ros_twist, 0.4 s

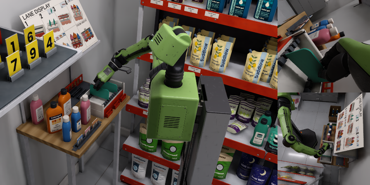R 405 -551 989, 50 -8 -86, 41 90 15, 0, tips 16 39 124, 24 53 126, 7 54 125, -10 43 56. Base. Camera 179 1065 2125, 0 -82 -58, -100 -4 7

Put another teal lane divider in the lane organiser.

twist: {linear: {x: 0.003, y: 0.004, z: -0.014}, angular: {x: -0.08, y: 0.02, z: 0.00}}
gripper: {position: 0.000}
thumb: {thumb_x: 0.000, thumb_y: 0.000, thumb_z: 0.000}
index: {index_x: 0.000, index_y: 0.000, index_z: 0.000}
middle: {middle_x: 0.000, middle_y: 0.000, middle_z: 0.000}
ring: {ring_x: 0.000, ring_y: 0.000, ring_z: 0.000}
cmd_vel: {linear: {x: 0.000, y: 0.000}, angular: {z: 0.000}}
